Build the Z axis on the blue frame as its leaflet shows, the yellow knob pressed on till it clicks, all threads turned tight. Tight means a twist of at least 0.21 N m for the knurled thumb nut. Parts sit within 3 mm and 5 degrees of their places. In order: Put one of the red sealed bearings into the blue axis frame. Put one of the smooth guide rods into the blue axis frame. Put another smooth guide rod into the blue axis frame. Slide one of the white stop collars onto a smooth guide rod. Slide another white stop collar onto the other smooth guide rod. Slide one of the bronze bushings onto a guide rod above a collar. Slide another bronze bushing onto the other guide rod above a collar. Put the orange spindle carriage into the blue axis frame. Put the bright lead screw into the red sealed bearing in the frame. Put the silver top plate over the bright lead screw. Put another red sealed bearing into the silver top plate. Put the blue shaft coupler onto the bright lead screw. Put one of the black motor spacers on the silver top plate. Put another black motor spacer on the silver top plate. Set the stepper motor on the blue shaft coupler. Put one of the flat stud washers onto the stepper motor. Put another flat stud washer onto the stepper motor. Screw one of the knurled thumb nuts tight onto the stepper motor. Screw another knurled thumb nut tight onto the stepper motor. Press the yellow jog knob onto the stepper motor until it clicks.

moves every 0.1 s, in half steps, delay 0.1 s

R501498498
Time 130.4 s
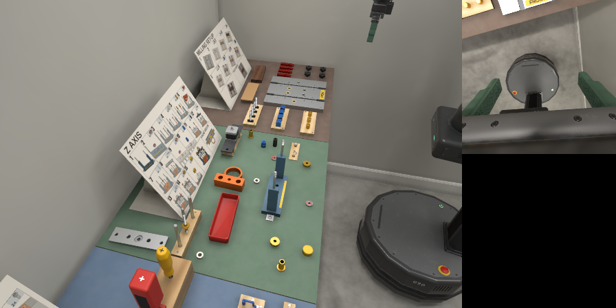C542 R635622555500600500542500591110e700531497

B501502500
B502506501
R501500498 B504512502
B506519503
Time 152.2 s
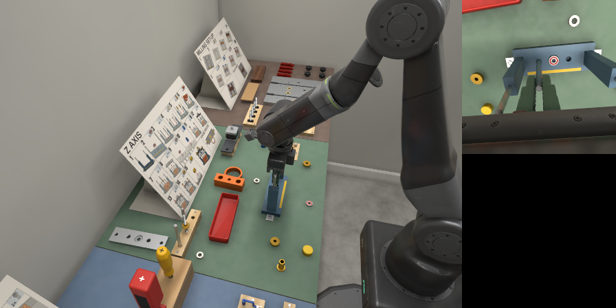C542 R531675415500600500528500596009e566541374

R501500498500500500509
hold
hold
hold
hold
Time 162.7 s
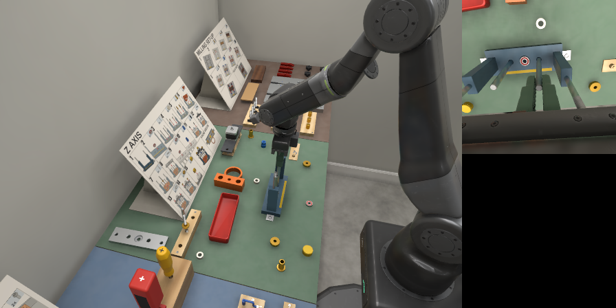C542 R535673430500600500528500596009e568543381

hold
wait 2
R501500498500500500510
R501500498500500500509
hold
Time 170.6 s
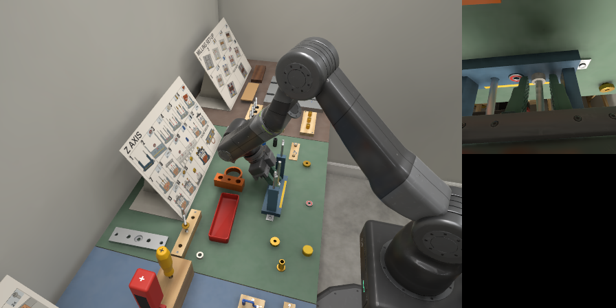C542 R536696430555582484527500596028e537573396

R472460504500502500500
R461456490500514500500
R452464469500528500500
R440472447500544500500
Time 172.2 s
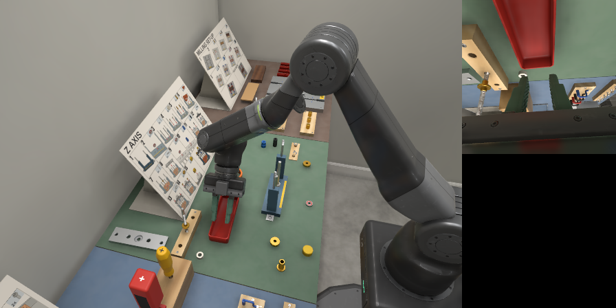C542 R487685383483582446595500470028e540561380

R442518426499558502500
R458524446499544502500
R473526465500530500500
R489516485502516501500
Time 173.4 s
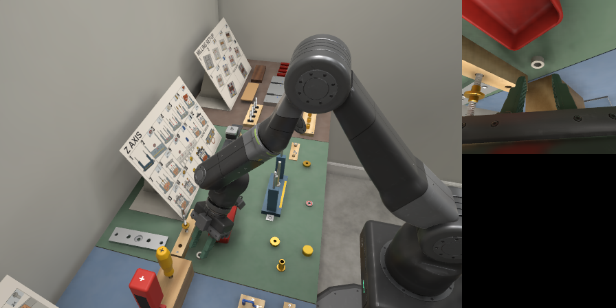C542 R473694366459582460569500428035e535561368

R504530502
R502516501
R502506501
hold
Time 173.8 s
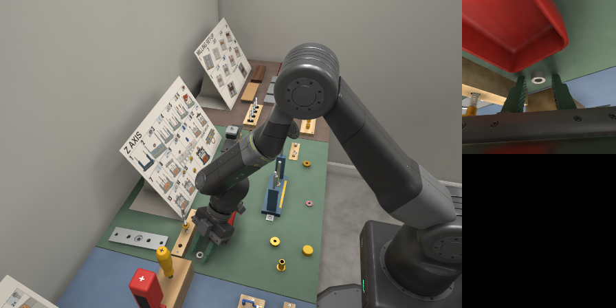C542 R473700366459582461570500428035e531566370

hold
hold
R501498498500500500464
hold
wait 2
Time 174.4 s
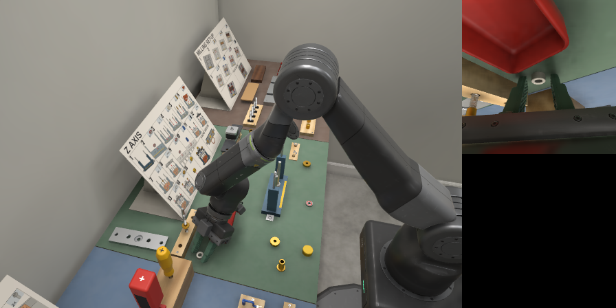C542 R473700366459582461569500428021e531566370

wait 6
R502500501
hold
hold
R502498501
hold
R502496501
R504478502500496500500
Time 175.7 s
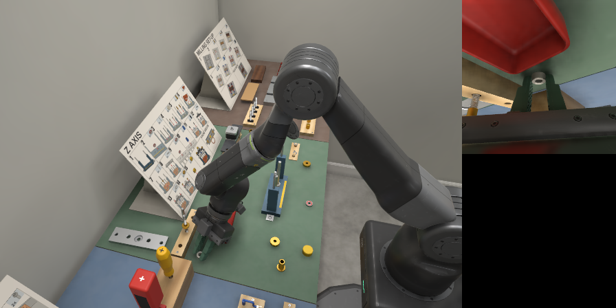C542 R473700367459582461569500428018e531566370

R510454506500490500500
R525430517500476500500
R542418530500462500500
R553414539500450500500
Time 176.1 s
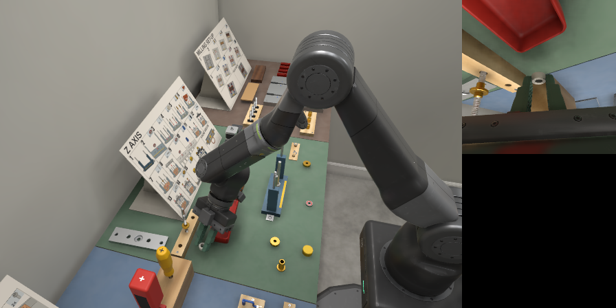C542 R476689369464582456578500437018e536561370

R558414544498444499500
R561416545498438499500
R562420548500434500500
R566422549501432498500
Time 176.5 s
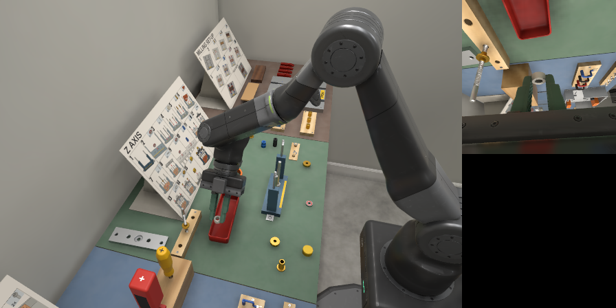C542 R488671379485582445597501474018e547553374

R568424550501430498500
R571428553501428498500
R573432554499426497500
R576436558499426497500
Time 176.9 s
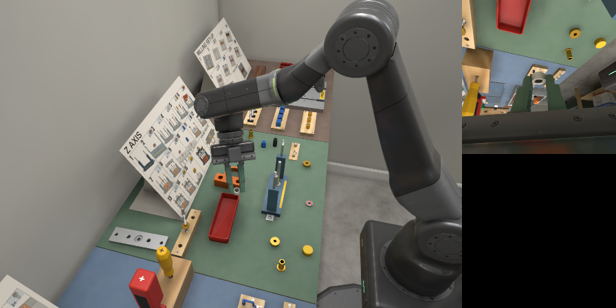C542 R503656390513582445597501524018e552550376

R577442560500428500500
R582456564500430500500
R583474567501432498500
R576506562501438498500
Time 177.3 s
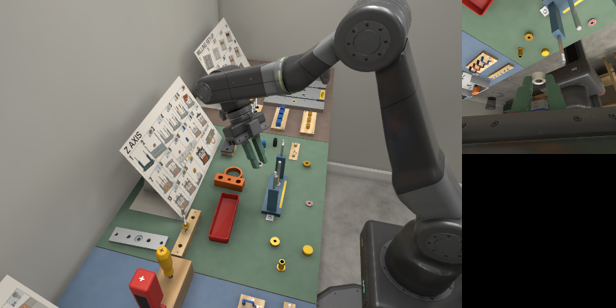C542 R519645403539582458573501569018e556548376

R566538554501444498500
R548570540501448498500
R531588524501452498500
R515582511502464501500
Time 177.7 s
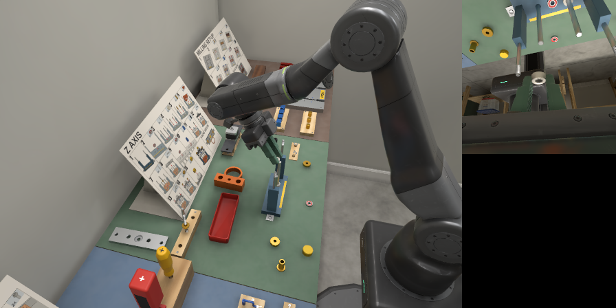C542 R531655414552582476540500591018e555549378

R506562502502478501500
R503534499
hold
hold
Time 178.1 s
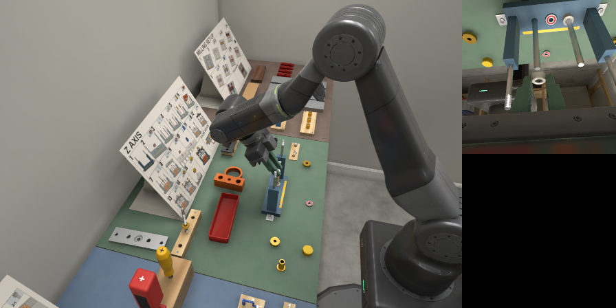C542 R532666415556582484527500596018e549553379

hold
R501504498
R501510498
R501516498
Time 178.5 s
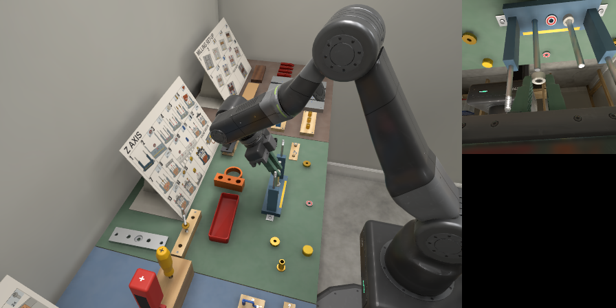C542 R532667415555582484528500596018e548553379

R501524498
R503544499
R503564499
R501574498
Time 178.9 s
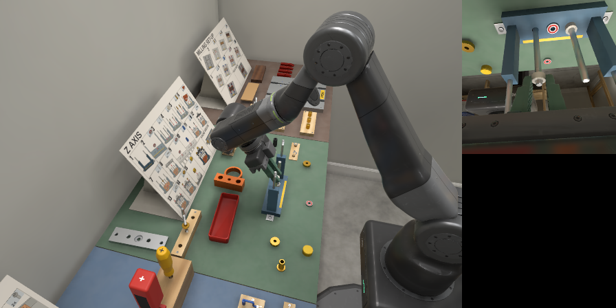C542 R532674415555582484528500596018e545557381

R501578498
R503576499
R503570499
R501550498
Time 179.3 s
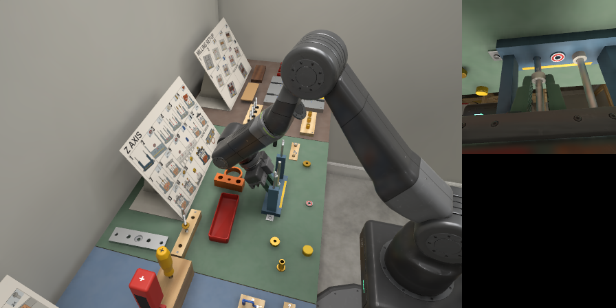C542 R532691415556582484528500596018e537566385

R501528498
R501510498
hold
hold
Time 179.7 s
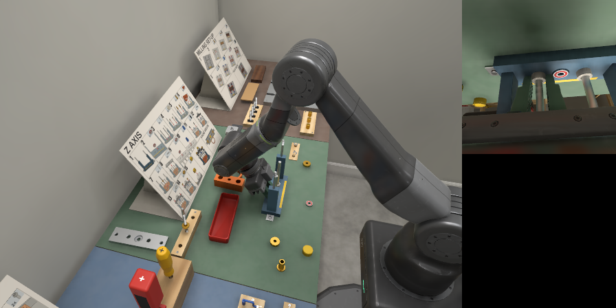C542 R532696415555582484528500596018e534571387

R503500499500500500510
hold
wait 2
R503500499
hold
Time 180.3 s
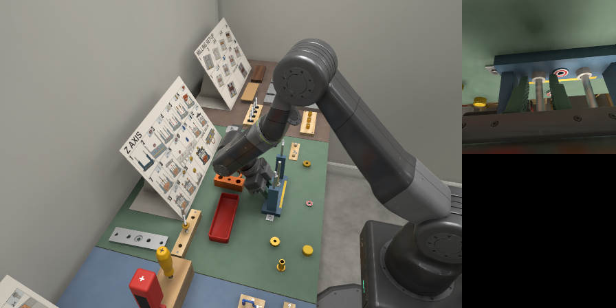C542 R532696415556582485527500596028e534571387

hold
hold
R501498498500500500497
hold
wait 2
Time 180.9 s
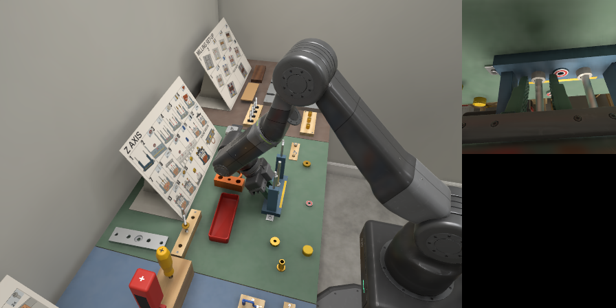C542 R532696415556582484528500596028e534570387

hold
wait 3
R483474504500500500504
R466448508
R452424510
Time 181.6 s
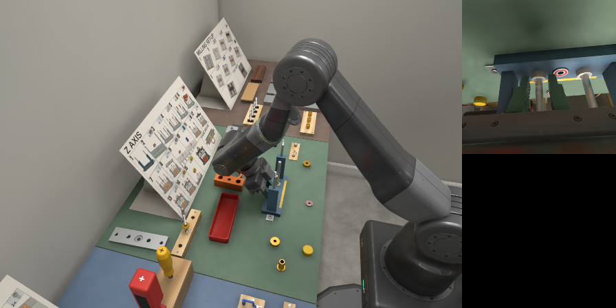C542 R531694415556582484528500596025e534570387

R445414507
R442406500
R444406490
R450410468
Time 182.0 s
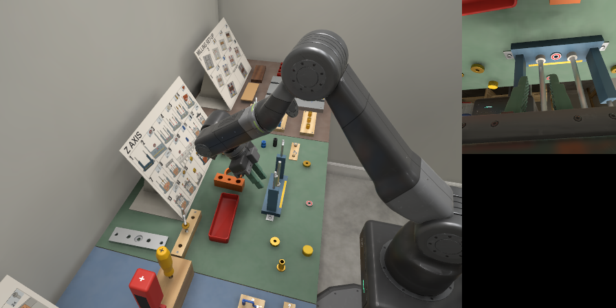C542 R519677417555582484528500596029e537564382

R462422445
R482446419
R501474403
R520500396
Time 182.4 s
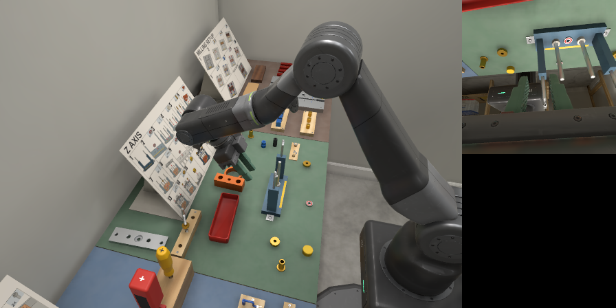C542 R511661406555582485527500596029e540558373

R532518396
R539532401
R542540405
R542548409499500502500
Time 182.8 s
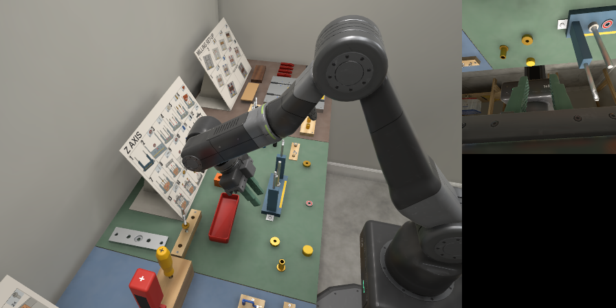C542 R517664384556582485527499596029e544552362

R545554413
R545558419
R541560428
R531554446
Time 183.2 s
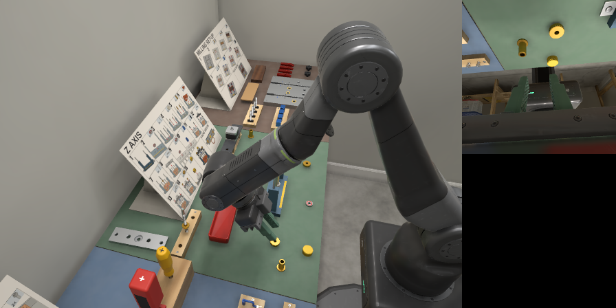C542 R526676366555582485527500596029e543552353

R522544468
R511526485
hold
hold
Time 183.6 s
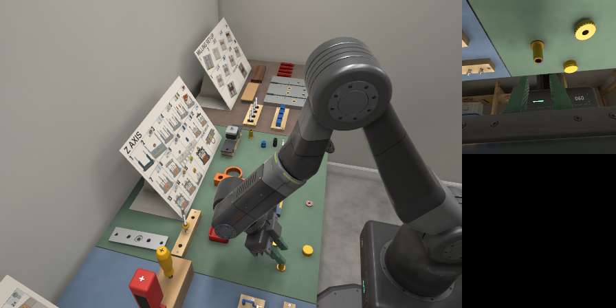C542 R530685357555582485527500596029e538555349

hold
R502514501
R501532503
R501546503
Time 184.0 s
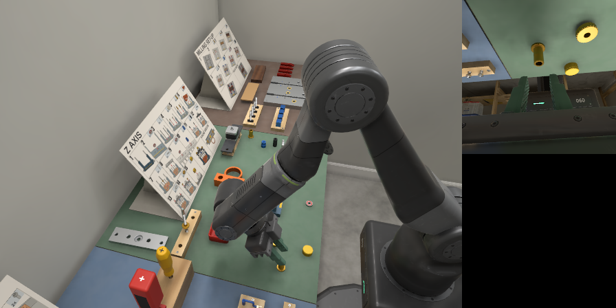C542 R530687357555582484527500596029e538556349

R501548503
R504540502
R504526502
R503512499
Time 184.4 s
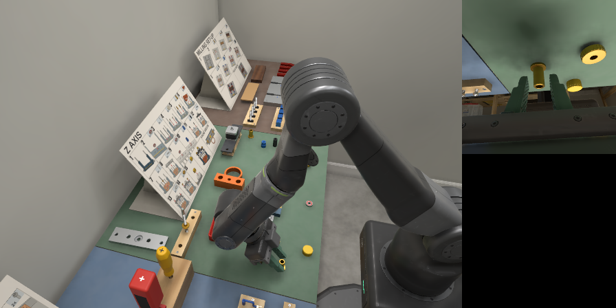C542 R530696358555582484527500596029e531563350

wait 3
R502498501500500500470
hold
hold
R502500501
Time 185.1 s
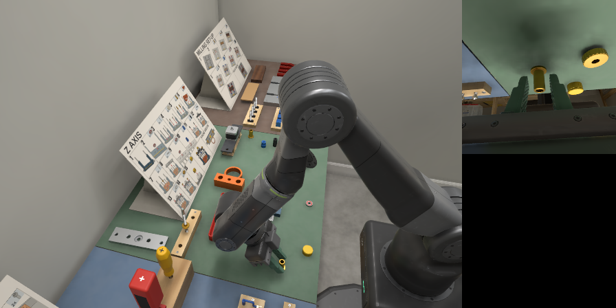C542 R530697358555582484527500596029e530564350

hold
hold
hold
hold
R503476503
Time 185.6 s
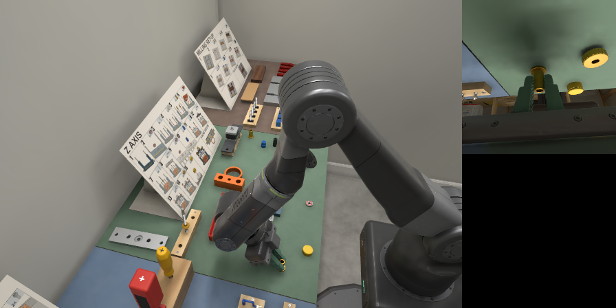C542 R530697358555582484527500596015e530564350

R502450510
R502424527
R501410544
R503404555
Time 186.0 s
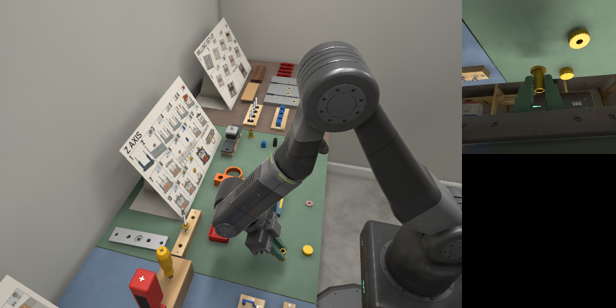C542 R530686362555582484527500596015e536557351

R502406562
R504408564
R502412568
R503414571
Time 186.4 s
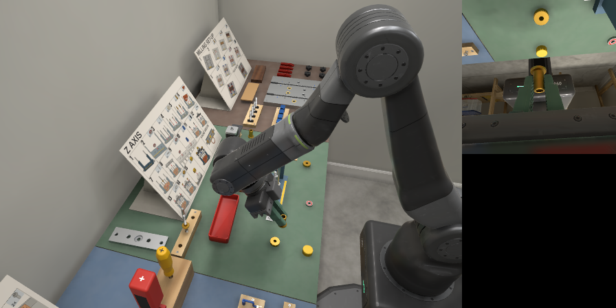C542 R531666375555582484528500596015e550547357

R503416575
R503420577
R503428581
R503442590
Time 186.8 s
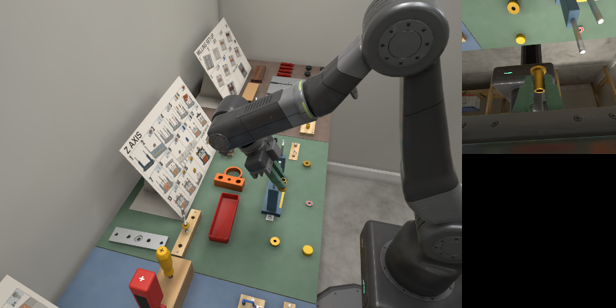C542 R531649391555582484528500596015e559542362

R504460595
R504496584
R502532568
R500568546
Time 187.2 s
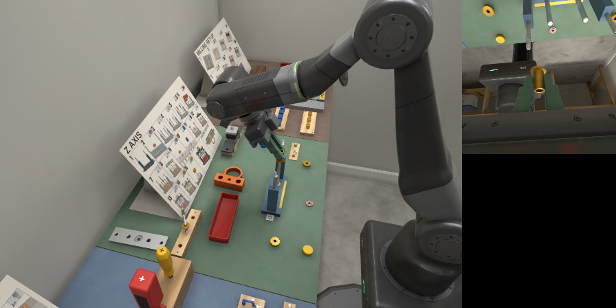C542 R531644410555582484528500596015e560543370

R502588527
R502582510
R501562503
R501532498
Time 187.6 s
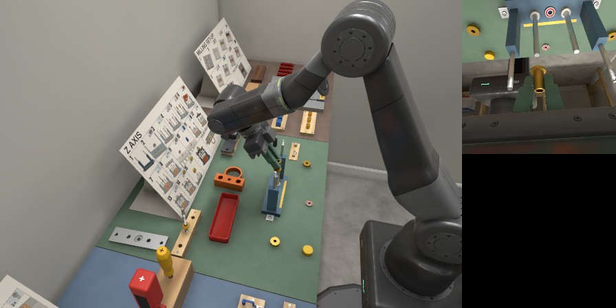C542 R531660415556582484527500596015e551551378

hold
hold
hold
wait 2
R501504498
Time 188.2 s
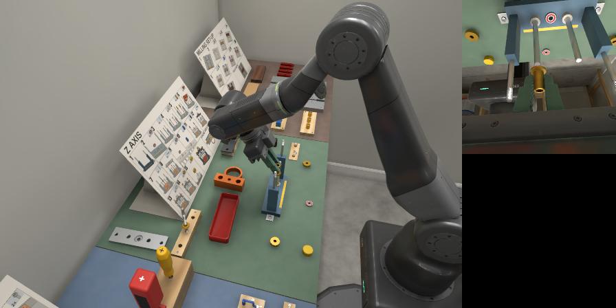C542 R531663415555582484527500596015e550552379

R501510498
R501514498
R501520498
R503538499
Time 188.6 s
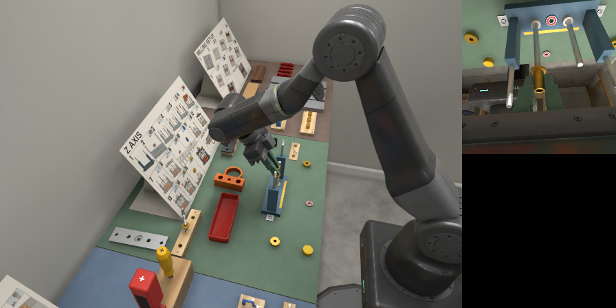C542 R531666415555582484527500596015e549553379

R503556499
R500568500
R500572500
R501572498
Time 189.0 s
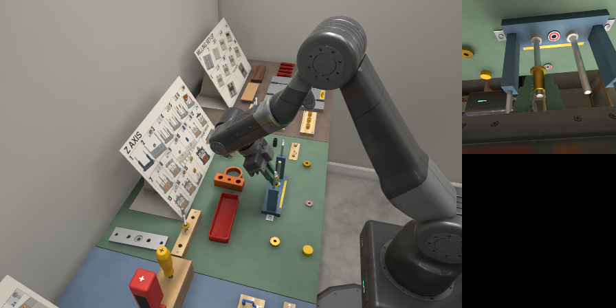C542 R531678415555582484527500596015e543559382

R501566498
R501546498
R503526499
hold
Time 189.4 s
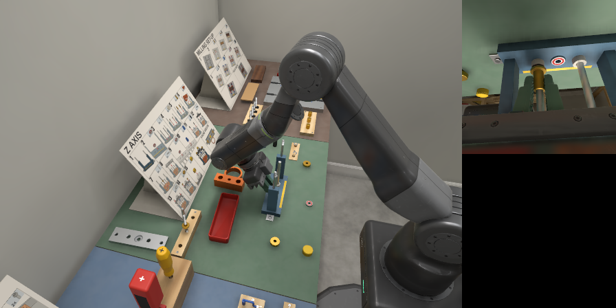C542 R531690415555582484527500596015e537567385

R501502498
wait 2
R501500498500500500510
R501500498499500502509
hold
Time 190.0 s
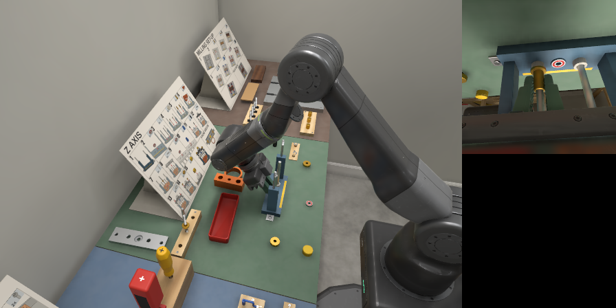C542 R531691415556582484527500596015e536568386

hold
R503500499
hold
hold
